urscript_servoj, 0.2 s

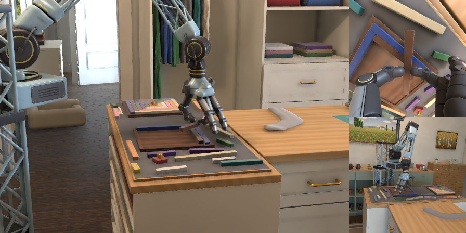R joints 23 43 -26 109 32 36 23, 516 -434 73, 0 0 -100, -6 -100 0, 12, tips 0 -20 158, 30 107 170, 0 16 160, -30 106 170. Torso joints 598. Base. Camera -916 -1480 575, 75 60 -26, 63 -78 0
servoj([0.4073, 0.7475, -0.4588, 1.8999, 0.5513, 0.6204, 0.4085])
rq_move(235)
set_thumb([0.000, -0.020, 0.158])
set_index([0.030, 0.107, 0.170])
set_middle([0.000, 0.016, 0.160])
set_ring([-0.030, 0.106, 0.170])
set_torso([0.598])
set_base([0.000, 0.000, 0.0000])

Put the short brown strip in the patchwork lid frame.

servoj([0.2600, 0.7085, -0.5281, 2.0284, 0.6430, 0.5813, 0.7019])
rq_move(255)
set_thumb([0.000, -0.017, 0.156])
set_index([0.030, 0.106, 0.170])
set_middle([0.000, 0.011, 0.159])
set_base([0.000, 0.000, -0.0003])
